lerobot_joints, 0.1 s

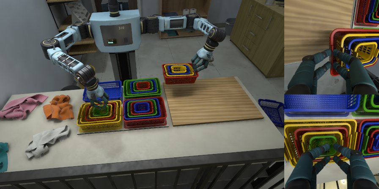R joints 94 28 -97 78 99 -79 -40, 547 -96 129, 1 14 -99, 2 99 14, 6, tips 19 -11 131, 19 11 131, -19 11 131, -19 -11 131. L joints 100 98 -92 97 -71 98 -89, 361 475 187, 0 -34 -94, 0 -94 34, 0, tips 19 7 130, 19 -7 130, -19 -7 130, -19 7 130. Torso joints 670. Base. Camera 1191 114 806, -72 2 -70, 7 100 -5
{"right_j1.pos": 93.8, "right_j2.pos": 28.3, "right_j3.pos": -97.4, "right_j4.pos": 78.3, "right_j5.pos": 99.5, "right_j6.pos": -78.6, "right_j7.pos": -40.0, "right_grip.pos": 6, "right_thumb_x.pos": 18.6, "right_thumb_y.pos": -11.4, "right_thumb_z.pos": 130.8, "right_index_x.pos": 18.6, "right_index_y.pos": 11.2, "right_index_z.pos": 131.1, "right_middle_x.pos": -18.6, "right_middle_y.pos": 10.7, "right_middle_z.pos": 131.1, "right_ring_x.pos": -18.6, "right_ring_y.pos": -10.8, "right_ring_z.pos": 131.1, "left_j1.pos": 100.0, "left_j2.pos": 98.4, "left_j3.pos": -92.2, "left_j4.pos": 96.6, "left_j5.pos": -70.5, "left_j6.pos": 97.9, "left_j7.pos": -89.2, "left_grip.pos": 0, "left_thumb_x.pos": 18.6, "left_thumb_y.pos": 7.4, "left_thumb_z.pos": 130.3, "left_index_x.pos": 18.6, "left_index_y.pos": -6.5, "left_index_z.pos": 129.9, "left_middle_x.pos": -18.6, "left_middle_y.pos": -6.7, "left_middle_z.pos": 130.1, "left_ring_x.pos": -18.6, "left_ring_y.pos": 7.1, "left_ring_z.pos": 130.1, "t1.pos": 669.6, "forward.pos": 0.0, "left.pos": 0.0, "turn_left.pos": 0.0}

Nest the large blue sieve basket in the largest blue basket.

{"right_j1.pos": 90.8, "right_j2.pos": 20.5, "right_j3.pos": -94.9, "right_j4.pos": 73.3, "right_j5.pos": 100.6, "right_j6.pos": -74.2, "right_j7.pos": -37.8, "right_grip.pos": 6, "right_thumb_x.pos": 18.6, "right_thumb_y.pos": -11.6, "right_thumb_z.pos": 130.9, "right_index_x.pos": 18.6, "right_index_y.pos": 11.7, "right_index_z.pos": 131.3, "right_middle_x.pos": -18.6, "right_middle_y.pos": 11.2, "right_middle_z.pos": 131.3, "right_ring_x.pos": -18.6, "right_ring_y.pos": -11.3, "right_ring_z.pos": 131.2, "left_j1.pos": 99.8, "left_j2.pos": 98.6, "left_j3.pos": -92.7, "left_j4.pos": 96.5, "left_j5.pos": -70.3, "left_j6.pos": 97.3, "left_j7.pos": -89.6, "left_grip.pos": 0, "left_thumb_x.pos": 18.6, "left_thumb_y.pos": -14.9, "left_thumb_z.pos": 116.3, "left_index_x.pos": 18.6, "left_index_y.pos": 19.6, "left_index_z.pos": 114.8, "left_middle_x.pos": -18.6, "left_middle_y.pos": 20.8, "left_middle_z.pos": 113.7, "left_ring_x.pos": -18.6, "left_ring_y.pos": -28.7, "left_ring_z.pos": 98.3, "t1.pos": 673.7, "forward.pos": 0.0, "left.pos": 0.2, "turn_left.pos": 0.0}
